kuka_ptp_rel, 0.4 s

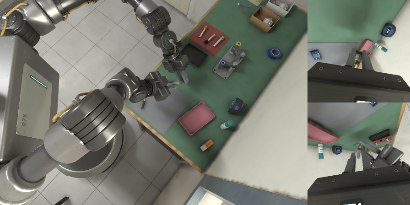R joints 123 -20 -137 99 -36 -31 -173, 605 100 136, 76 28 -59, -36 93 -1, 19. L joints 92 36 -100 93 -39 -2 18, 659 132 92, 40 -54 -74, 64 -42 65, 19. Torso joints 612. Camera 490 -206 908, 3 29 -96, 100 -9 0

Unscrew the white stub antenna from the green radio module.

R: PTP_REL {A1 -9.58, A2 8.19, A3 14.20, A4 -1.35, A5 -12.97, A6 -5.35, A7 30.78}
L: PTP_REL {A1 0.06, A2 0.18, A3 0.04, A4 0.23, A5 -0.01, A6 -0.02, A7 0.03}
L: GRIP(0.0)
